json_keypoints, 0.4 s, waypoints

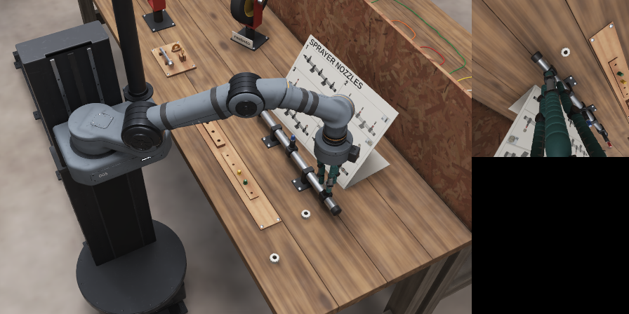R 416 555 116, 3 4 -100, 6 -100 -4, 25. Base. Camera 1163 -137 1426, -56 29 -77, 46 89 0
{"arm": {"points": [412.6, 550.2, 236.0, 414.8, 577.4, 117.0, 417.3, 532.2, 115.3]}, "base": [0.0, 0.0, 0.000]}

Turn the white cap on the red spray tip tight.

{"arm": {"points": [413.0, 550.2, 236.1, 430.2, 569.8, 117.3, 402.8, 541.7, 115.2]}, "base": [-0.2, 0.0, 0.000]}
